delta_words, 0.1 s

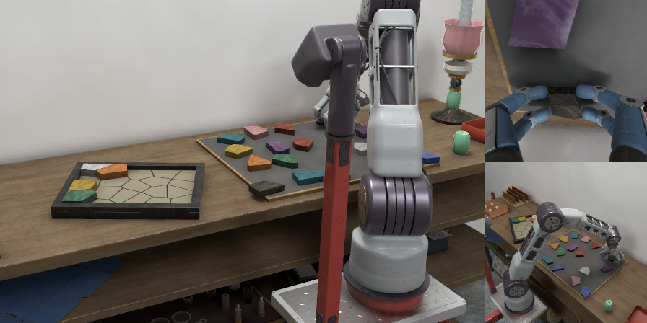R 262 604 1762, -20 95 24, -78 0 -63, 37, tips 19 -32 131, 18 21 131, -18 31 131, -18 -31 132. Camera 620, 0 38 93, 100 -1 0

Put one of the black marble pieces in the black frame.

R right 0 open 16t500496503i500514503m500505504r500495504
